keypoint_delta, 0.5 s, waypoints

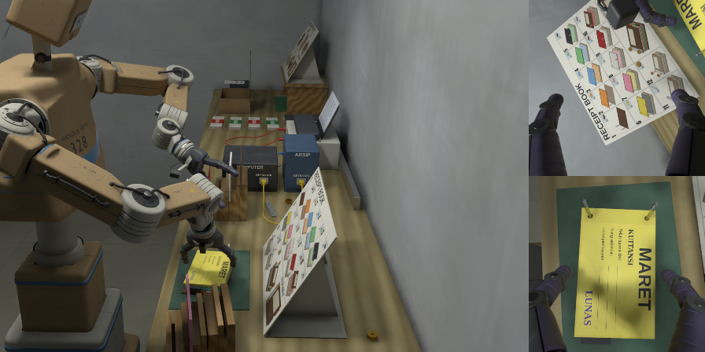R -127 805 1378, 5 88 47, 99 0 -10, 108, tips 0 -63 146, 0 62 147. L -83 625 1454, 75 49 -45, -26 84 48, 126, tips 0 74 146, 0 -74 147. Base. Camera 859, 1 37 93, 100 -2 0

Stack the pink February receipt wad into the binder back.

R501462484481499501517500497t500488499i500512500 L500500500501496498499504502t500500500 B500500500
